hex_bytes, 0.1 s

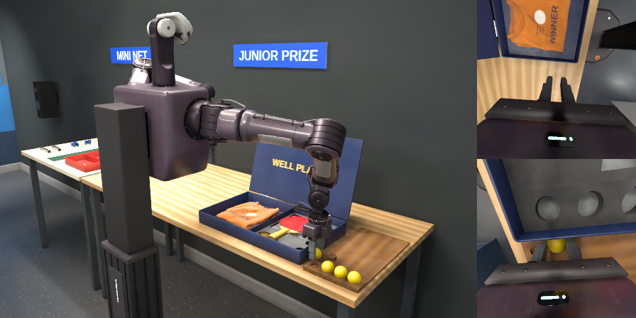R 261 671 1201, 0 100 0, 69 0 72, 35. L -117 443 1594, 5 100 -4, -69 0 -73, 16. Base. Camera 1500, 0 27 96, 100 1 0

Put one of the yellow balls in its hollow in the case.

7FA7FE7C3800800800B3B800800800800800800DAE800800800
